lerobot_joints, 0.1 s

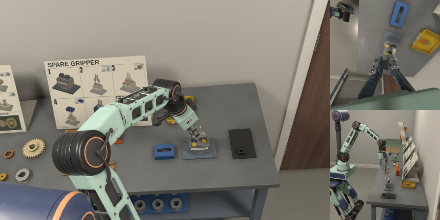R joints -52 27 -68 109 18 48 31, 514 -80 1034, 19 -24 -95, 78 62 0, 15. Torso joints 338. Camera -206 -157 2002, 64 15 -75, 11 -99 -10
{"j1.pos": -52.4, "j2.pos": 26.7, "j3.pos": -67.9, "j4.pos": 108.6, "j5.pos": 17.6, "j6.pos": 47.9, "j7.pos": 31.1, "grip.pos": 11, "t1.pos": 338.3}

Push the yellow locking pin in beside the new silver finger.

{"j1.pos": -51.7, "j2.pos": 22.2, "j3.pos": -65.9, "j4.pos": 112.8, "j5.pos": 15.7, "j6.pos": 43.4, "j7.pos": 22.9, "grip.pos": 0, "t1.pos": 338.3}
